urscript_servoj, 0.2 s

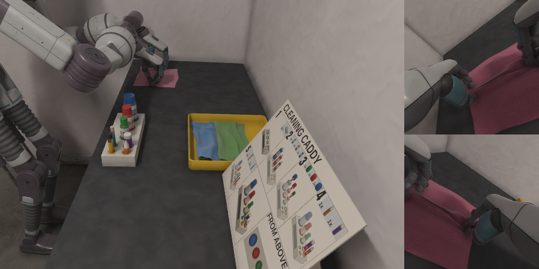R joints 68 9 -88 99 16 -91 89, 571 216 20, 0 1 -100, 100 -2 0, 0, tips 24 46 152, 37 59 154, 7 56 152. L joints 10 31 8 114 29 -72 5, 576 416 22, 0 1 -100, -100 1 0, 12, tips 22 -45 154, 30 -88 155, 5 -68 155. Torso joints 529. Base. Camera 716 -1167 611, 6 84 -54, 100 -4 6
servoj([1.1887, 0.1486, -1.5356, 1.7195, 0.2729, -1.5812, 1.5595]) # right
rq_move(255) # right
set_thumb([0.024, 0.046, 0.152]) # right
set_index([0.037, 0.059, 0.154]) # right
set_middle([0.007, 0.056, 0.152]) # right
servoj([0.1755, 0.5373, 0.1363, 1.9834, 0.5090, -1.2512, 0.0931]) # left
rq_move(228) # left
set_thumb([0.022, -0.045, 0.154]) # left
set_index([0.030, -0.088, 0.155]) # left
set_middle([0.005, -0.068, 0.155]) # left
set_torso([0.529])
set_base([0.000, 0.000, 0.0000])

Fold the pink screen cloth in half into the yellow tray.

servoj([1.1889, 0.1487, -1.5381, 1.7146, 0.2709, -1.5797, 1.5581]) # right
set_thumb([0.025, 0.071, 0.141]) # right
set_index([0.029, 0.045, 0.146]) # right
set_middle([0.007, 0.051, 0.149]) # right
servoj([0.1765, 0.5359, 0.1339, 1.9765, 0.5081, -1.2488, 0.0917]) # left
rq_move(236) # left
set_thumb([0.022, -0.050, 0.154]) # left
set_middle([0.005, -0.070, 0.154]) # left
set_base([0.000, 0.000, 0.0003])
